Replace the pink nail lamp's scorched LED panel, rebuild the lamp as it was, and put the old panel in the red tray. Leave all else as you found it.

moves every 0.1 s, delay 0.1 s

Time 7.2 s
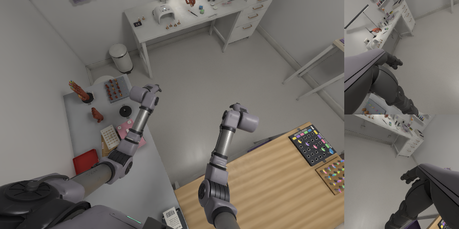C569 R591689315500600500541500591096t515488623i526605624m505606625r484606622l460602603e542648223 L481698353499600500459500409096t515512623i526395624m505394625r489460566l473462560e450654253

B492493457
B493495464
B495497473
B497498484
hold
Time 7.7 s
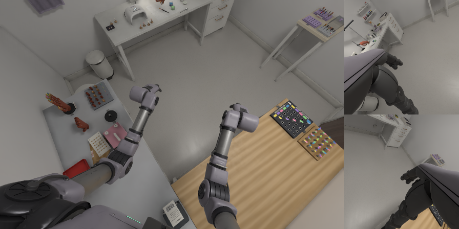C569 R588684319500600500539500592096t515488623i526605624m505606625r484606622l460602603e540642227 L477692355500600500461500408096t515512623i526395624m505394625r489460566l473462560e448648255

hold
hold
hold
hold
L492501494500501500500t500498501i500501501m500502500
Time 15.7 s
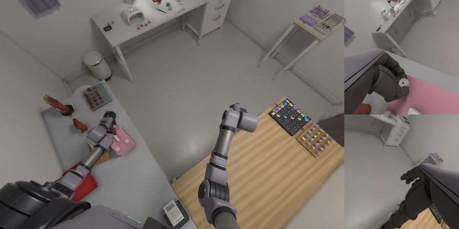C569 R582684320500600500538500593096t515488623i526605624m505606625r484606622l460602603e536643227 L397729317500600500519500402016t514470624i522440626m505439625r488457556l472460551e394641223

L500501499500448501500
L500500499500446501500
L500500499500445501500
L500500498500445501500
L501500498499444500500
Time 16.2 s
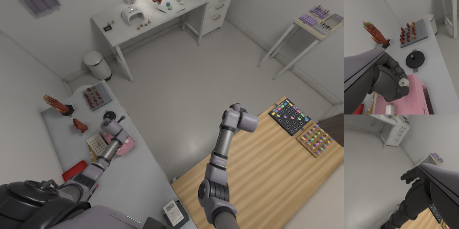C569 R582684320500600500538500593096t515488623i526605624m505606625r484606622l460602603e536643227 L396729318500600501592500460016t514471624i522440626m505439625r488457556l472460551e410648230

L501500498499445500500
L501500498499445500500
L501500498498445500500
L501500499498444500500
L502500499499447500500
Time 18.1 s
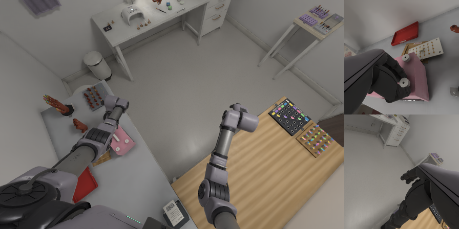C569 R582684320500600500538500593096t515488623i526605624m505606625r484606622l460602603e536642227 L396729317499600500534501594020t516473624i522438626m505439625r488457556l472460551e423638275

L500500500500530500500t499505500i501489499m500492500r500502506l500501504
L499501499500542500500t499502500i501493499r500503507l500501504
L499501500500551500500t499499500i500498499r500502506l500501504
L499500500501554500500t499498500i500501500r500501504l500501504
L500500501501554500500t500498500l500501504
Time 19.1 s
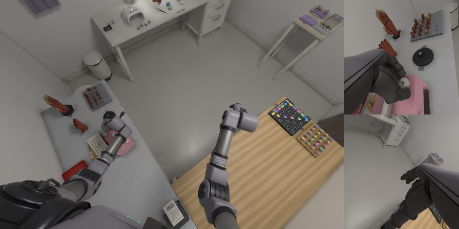C569 R582684320500600500538500593096t515488623i526605624m505606625r484606622l460602603e536642227 L396729317500600499593500463032t515477624i523429625m505430625r489460566l473462559e413649233

L500500500501555499500
L500500500501552499500
L500499501501548499500
L500499501501542499500
L499499501501537499500
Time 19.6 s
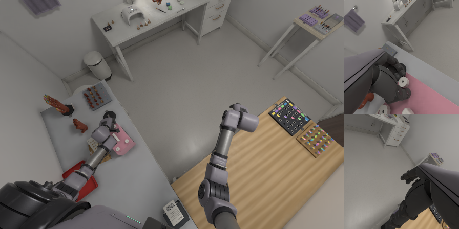C569 R582684320500600500538500593096t515488623i526605624m505606625r484606622l460602603e536642227 L397730317499600499522500402032t515477624i523429625m505430625r489460566l473462559e396642222

L499500500500534499500
L499499500500533500500
L500499501500532500500
L500500500499533500500
L500499501499535500500
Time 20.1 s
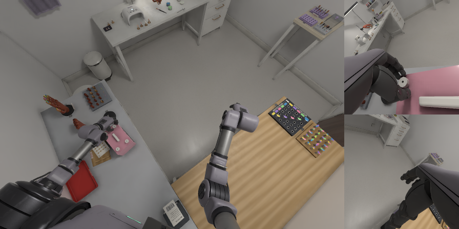C569 R582684320500600500538500593096t515488623i526605624m505606625r484606622l460602603e536642227 L397730317499600500460500408032t515477624i523429625m505430625r489460566l473462559e384635228

L500499500499538499500
L501499500499542499500
L500498501500548499500
L500499501499552499500
L499499501499554500500
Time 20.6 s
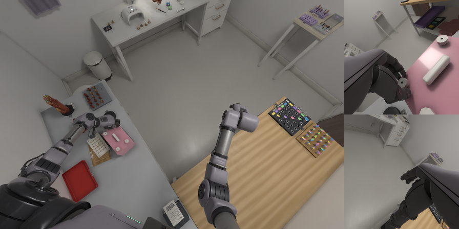C569 R582684320500600500538500593096t515488623i526605624m505606625r484606622l460602603e536642227 L397730317499600501408499461032t515477624i523429625m505430625r489460566l473462559e383632246

L500499500499555500500
L500499499498549500500
L501499499498540501500
L501499499498525501500
L500499499498511501500
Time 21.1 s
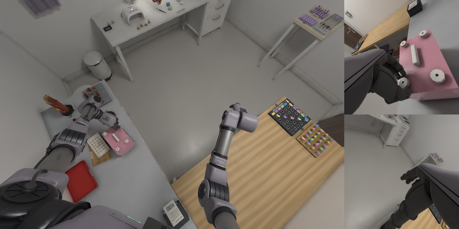C569 R582684320500600500538500593096t515488623i526605624m505606625r484606622l460602603e536643227 L397730317501600502412500548032t515477624i523429625m505430625r489460566l473462559e403632274

hold
hold
L500500499
Lt500497500i500504500m500504500
Lt500496500i500505500m500505500
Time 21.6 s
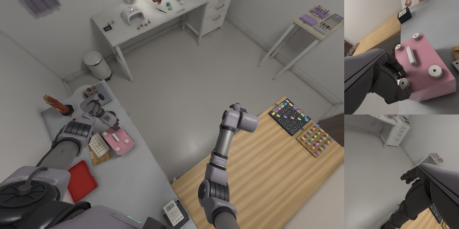C569 R582684320500600500538500593096t515488623i526605624m505606625r484606622l460602603e536642227 L397729317500600500417500556032t515477624i523429625m505430625r489460566l473462559e407630279

Lt500496500m500505500
Lt500496500i500505500m500505500
Lt500501500i500505500m500505500
Li500505500m500505500
Li500505500m500505500
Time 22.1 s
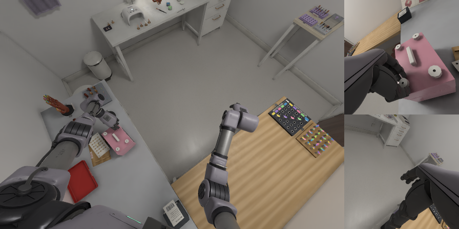C569 R582684320500600500538500593096t515488623i526605624m505606625r484606622l460602603e536642227 L396729316500600500417500556021t515473624i522437625m505437625r489460566l473462559e407630279

Li500505500m500501500
Li500503500
Lt500495499i500502499m500503499r500500499
Lt501489498i500504498m500505498r500500497l500500498
Lt501486497i500506497m500507497
L499500501500490500500t501489498r500500497l500500497
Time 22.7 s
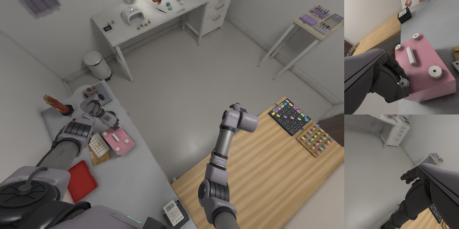C569 R582684320500600500538500593096t515488623i526605624m505606625r484606622l460602603e536643227 L397729316500600500417500556017t515472624i522440625m505440625r489460564l473462558e407630279

L500500501500476500500t500489497i499507498m500507497r500500497
L500500500501463500500t500488497i499508498m500508497l500500498
L500500500501452500500t501487497r500500497l500500498
L500499501500446499500r500499497l500500498
L499499501501444499500l500499498
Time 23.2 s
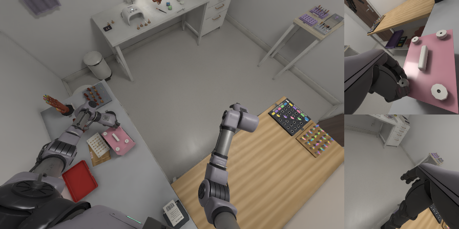C569 R582684320500600500538500593096t515488623i526605624m505606625r484606622l460602603e536642227 L397729317499600499400499498016t515471624i522441625m505440625r489460560l473462555e392633261

L499500501501449500500r500499498l500499498
L499500500501453500500
L499500500501456500500m500509496r500499498l500499498
L498500500501461500500
L498500500501465500500
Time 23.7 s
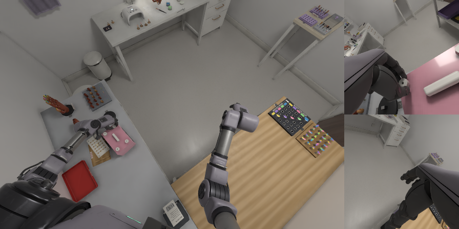C569 R582684320500600500538500593096t515488623i526605624m505606625r484606622l460602603e536642227 L397729317500600499438499422016t515471624i522441625m505440626r488458557l473461552e381632237

L498500500501466500500
L499500499501467501500r500499499l500499499
L500500499501467501500
L500500500501467501500
L500500500501463501500
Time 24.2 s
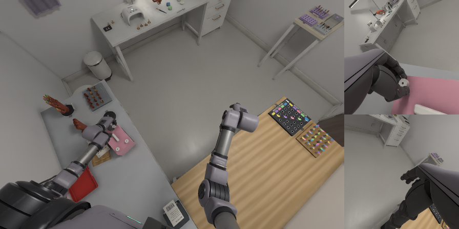C569 R582684320500600500538500593096t515488623i526605624m505606625r484606622l460602603e536643227 L397729317500600499495499400016t515471624i522441625m505440626r488457555l472460551e389639224

L500500499501457500500
L500501499500451500500
L500501499500448501500
L500500499500446501500
L500500498500445501500
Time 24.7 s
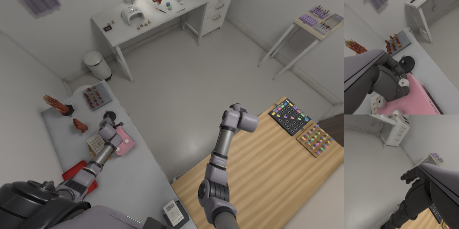C569 R582684320500600500538500593096t515488623i526605624m505606625r484606622l460602603e536643227 L396729318500600500572500430016t515471624i522441625m505440626r488457555l472460551e403646225

L501500498499446501500
L501501498499445500500
L501501498499445500500
L502500498498445500500
L502500498498445500500
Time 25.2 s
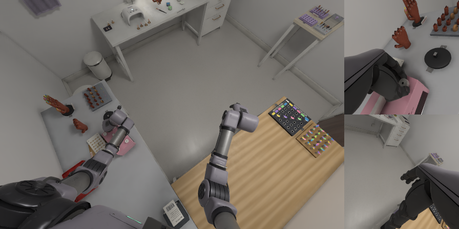C569 R582684320500600500538500593096t515488623i526605624m505606625r484606622l460602603e536643227 L396729317500600501597500523016t515471624i522441625m505440625r488457555l472460551e418649244

L502500498499445500500
L502500498499448500500
L503500499499455500500
L503500499499468499500
L503500499499484499500
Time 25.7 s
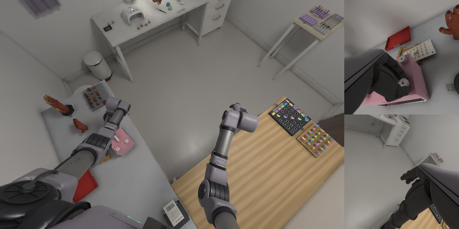C569 R582684320500600500538500593096t515488623i526605624m505606625r484606622l460602603e536643227 L396729317499600501542500591016t515471624i522441625m505440625r488457555l472460551e422641270

hold
hold
hold
Lt501492498i500504499m500505498
Lt500499500i500501500m500501500
Lt500501500i500499500m500499500
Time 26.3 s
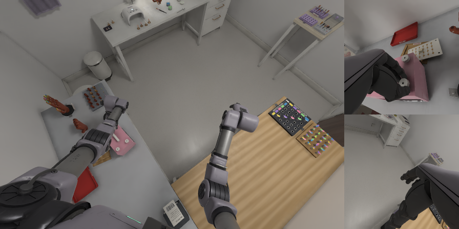C569 R582684320500600500538500593096t515488623i526605624m505606625r484606622l460602603e536643227 L396729317499600500534500594016t516472624i522440626m505440625r488457555l472460551e422639274

hold
Lt500501500i500499500m500499500
L502500500500502500500i500499500m500499500
L500500500500514500500t500504500i500496500m500496500
L500501500500528500500t500506500i501490499m500491500r500502504l500501504
L499501500500541500500t499504500i501491499r500503506l501502505
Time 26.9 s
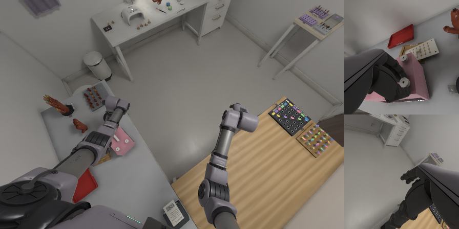C569 R582684320500600500538500593096t515488623i526605624m505606625r484606622l460602603e536643227 L396729317500600500547500588024t516475625i522436626m505437626r488457555l472460551e422640272

L499500500500549500500t499501500i501495500r500502508l501502506
L499500500500553500500t499498499l500501505
L499501500500554500500i500501500r500500504
L499500500501555501500t500499500r500500503l500500502
L500500500501555500500l500500501
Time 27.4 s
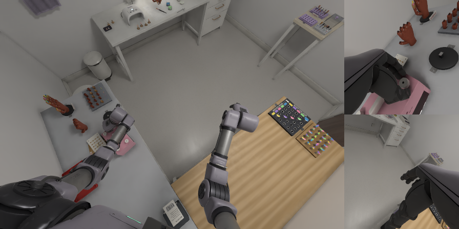C569 R582684320500600500538500593096t515488623i526605624m505606625r484606622l460602603e536642227 L396729317500600499599500515032t515476624i523429625m505430626r489460564l473462558e420648249

L501500500501555500500
L500500501501555500500
L500500500501554499500
L500500500501555499500
L500500500501552499500
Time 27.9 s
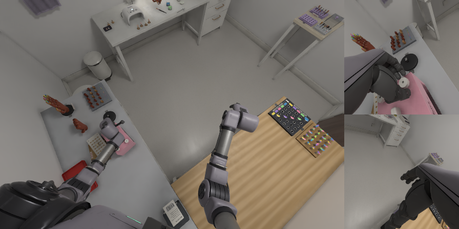C569 R582684320500600500538500593096t515488623i526605624m505606625r484606622l460602603e536642227 L396729317499600499565500424032t515477624i523430625m505430626r489460566l473462559e406647226

L500499500501549499500
L499499501501544499500
L499499501501537499500
L499500501500534499500
L499500500500533500500
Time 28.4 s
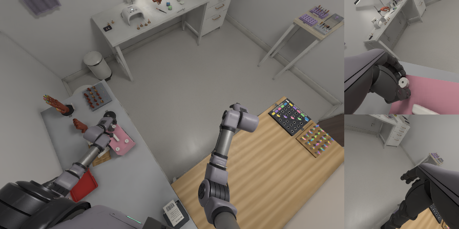C569 R582684320500600500538500593096t515488623i526605624m505606625r484606622l460602603e536642227 L396729317500600500490500401032t515477624i523430625m505430626r489460566l473462559e391639223

L499499500500533500500
L500499500499533500500
L500499501499534499500
L500500501499538499500
L500499500499542499500
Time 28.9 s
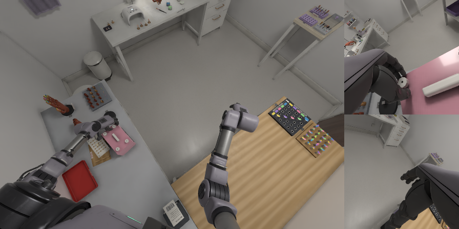C569 R582684320500600500538500593096t515488623i526605624m505606625r484606622l460602603e536643227 L396730317499600500433499425032t515477624i523430625m505430626r489460566l473462559e381632234

L500498501500546499500
L500499501500552499500
L499499501499554500500
L500499500498555501500
L500499499498550501500
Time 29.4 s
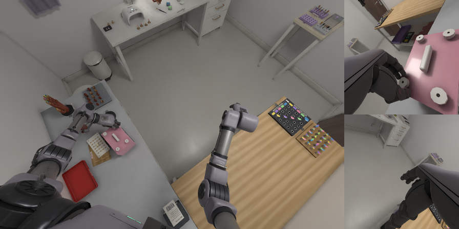C569 R582684320500600500538500593096t515488623i526605624m505606625r484606622l460602603e536643227 L396729317500600502400500506032t515477624i523430625m505430626r489460566l473462559e389633257

L501499499498542500500
L500499499498527500500
L501499499498513501500
hold
hold
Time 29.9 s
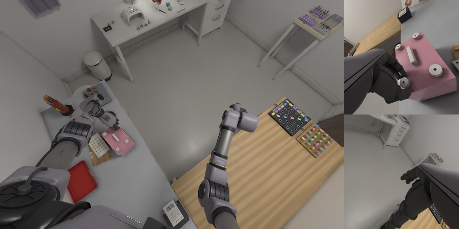C569 R579686317500600500538500592096t515488623i526605624m505606625r484606622l460602603e532645225 L393732316500600500418500557032t515477624i523430625m505430626r489460566l473462559e403632278

L500499500t500499500m500501499
Lt500496500i500503500m500505499
Lt500495500i500504500m500506500
Lt500495500i500504500
Lt500495500i500504500m500505500
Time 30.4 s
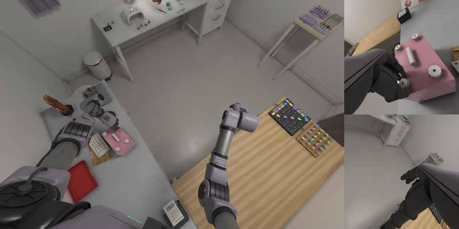C569 R582684320500600500538500593096t515488623i526605624m505606625r484606622l460602603e536642227 L396729316500600500417500556025t515473625i522433625m505434625r489460566l473462559e406630279

Lt500501500i500504500m500505500
Lt500501500i500504500m500505500
Li500505500m500503500
Li500505500m500500499
Li500505500
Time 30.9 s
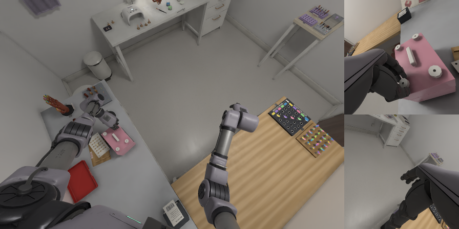C569 R582684320500600500538500593096t515488623i526605624m505606625r484606622l460602603e536642227 L396729316500600500417500556020t515474625i522438625m505439626r489460566l473462559e406630279

Lt501494499i500501499m500503499
Lt501488497i500503498m500506498r500500498l500500499
Lt501487497i500504498m500506498r500500497l500500497
L500500500500491500500t501489497
L500500500500478500500m500506498r500500497
L499500499501464500500t501489497i500506498r500500497l500500498
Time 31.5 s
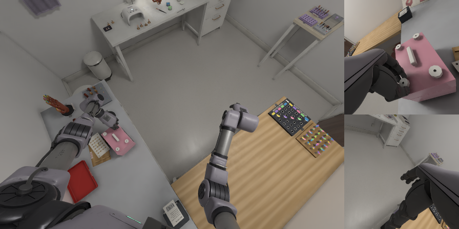C569 R582684320500600500538500593096t515488623i526605624m505606625r484606622l460602603e536643227 L396729317499600500414500552017t515471624i522439625m505440625r489460563l473462557e405631277

L500500500501453500500t502488497m500506498l500500498
L500500500500447499500t502487497i499507498m500507497r500500497l500500498
L500500500500444499500t502486496m500508497l500499498
L500500499501448499500r500499497l500499498
L500500499501451500500i499508498l500499498
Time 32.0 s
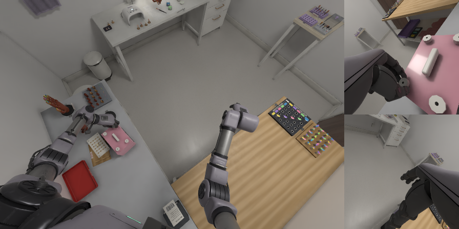C569 R582684320500600500538500593096t515488623i526605624m505606625r484606622l460602603e536642227 L396729317499600499404499471016t515471624i522439625m505441625r489460559l473462554e385632250

L499500499501455500500r500499498l500499498
L499500499501461500500
L499500499501464500500
L500500499501465500500r500499499l500499499
L500500499501466500500
